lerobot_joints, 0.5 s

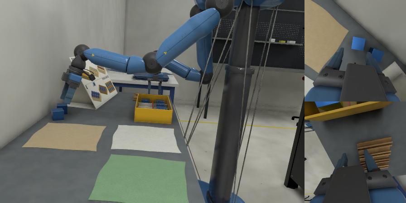R joints 7 -18 132 0 -114 -98, 306 -243 862, 0 0 -100, 100 1 0, 53. L joints -6 39 61 -11 -84 34, 717 198 895, 29 17 -94, 48 -87 0, 70. Torso joints 683. Base. Camera 347 1302 1193, -2 -97 -25, -100 0 7
{"right_j1.pos": 7.0, "right_j2.pos": -18.1, "right_j3.pos": 132.1, "right_j4.pos": 0.2, "right_j5.pos": -113.9, "right_j6.pos": -97.5, "right_grip.pos": 56, "left_j1.pos": -5.5, "left_j2.pos": 38.6, "left_j3.pos": 61.4, "left_j4.pos": -11.3, "left_j5.pos": -83.7, "left_j6.pos": 34.1, "left_grip.pos": 74, "t1.pos": 682.5, "forward.pos": 0.0, "left.pos": 0.0, "turn_left.pos": 0.0}

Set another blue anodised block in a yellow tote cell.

{"right_j1.pos": 7.0, "right_j2.pos": -18.1, "right_j3.pos": 132.1, "right_j4.pos": 0.2, "right_j5.pos": -113.9, "right_j6.pos": -97.5, "right_grip.pos": 56, "left_j1.pos": -4.4, "left_j2.pos": 47.3, "left_j3.pos": 37.6, "left_j4.pos": -11.7, "left_j5.pos": -68.6, "left_j6.pos": 36.1, "left_grip.pos": 74, "t1.pos": 682.5, "forward.pos": 0.2, "left.pos": 0.1, "turn_left.pos": 0.0}
